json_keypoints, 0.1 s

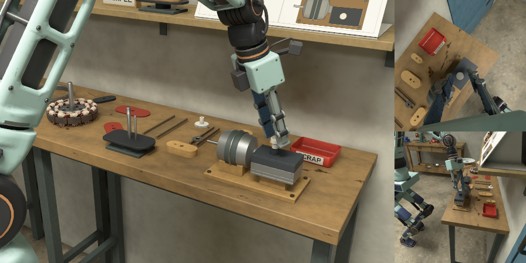R 599 -171 136, 28 -22 -94, -62 -79 0, 44. Base. Camera -235 -473 511, 79 47 -40, 52 -86 2
{"arm": {"points": [565.5, -145.0, 248.4, 618.3, -145.9, 136.0, 578.8, -196.3, 136.1]}, "base": [0.0, 0.0, 0.000]}

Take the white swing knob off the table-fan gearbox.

{"arm": {"points": [565.5, -145.1, 239.9, 618.2, -146.1, 127.5, 578.6, -196.4, 127.6]}, "base": [0.1, 0.0, 0.000]}
